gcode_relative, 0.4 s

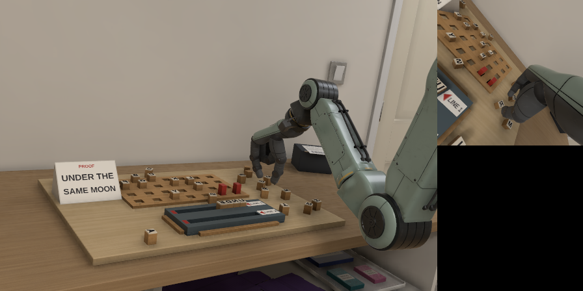R 594 -114 78, 3 -15 -99, 100 6 2, 16, tips 19 32 149, 20 81 150, 8 52 88, -14 48 79. Camera -211 729 398, 75 -62 -22, -61 -78 12

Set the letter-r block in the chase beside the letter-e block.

G91 G1 X0.8 Y-0.8 Z-1.8 A5.7 B1.5 C33.7 S15.7
M100 (middle) 0.0 -0.2 1.1
